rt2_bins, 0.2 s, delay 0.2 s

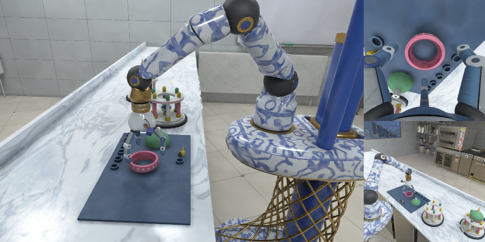R 526 130 69, 0 -1 -100, 100 -9 0, 115, tips 0 -65 147, 57 33 147, -56 33 147. Base. Camera 389 849 509, 1 -91 -41, -100 -2 2

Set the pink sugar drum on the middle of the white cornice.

0 128 128 128 128 128 128 49 128 128 128 128 128 128 128 128 128 128 128 128
